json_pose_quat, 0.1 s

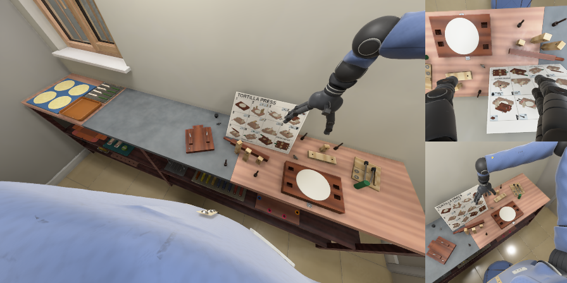R 729 -160 1187, 0 0 -100, 0 100 0, 152, tips 0 -92 177, 15 90 178, -15 90 178. Base. Head 27 55. Camera 123 26 1694, 51 27 -82, 46 -89 -1
{"arm": {"position": [0.729, -0.160, 1.187], "rotation": [0.002, -0.001, -1.000, 0.000], "gripper": 0.152, "thumb": [0.000, -0.092, 0.177], "index": [0.015, 0.090, 0.178], "middle": [-0.015, 0.090, 0.178]}, "base": [0.000, 0.000, 0.000], "head": [0.477, 0.958]}

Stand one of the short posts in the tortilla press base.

{"arm": {"position": [0.728, -0.159, 1.188], "rotation": [0.000, 0.000, -1.000, 0.000]}, "base": [0.001, -0.023, 0.094]}
